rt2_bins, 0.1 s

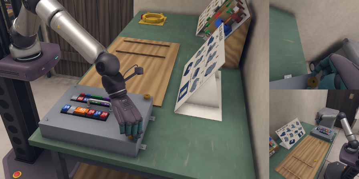R 682 -343 89, 0 1 -100, 76 -65 0, 16, tips 15 25 125, 16 68 126, 7 45 70, -10 41 62, -22 41 56. Base. Camera 844 -919 672, -21 80 -56, 96 26 1

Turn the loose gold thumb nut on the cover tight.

0 128 128 128 128 128 128 229 124 130 128 131 126 128 128 128 128 128 128 128 128 128 128 128 128 128
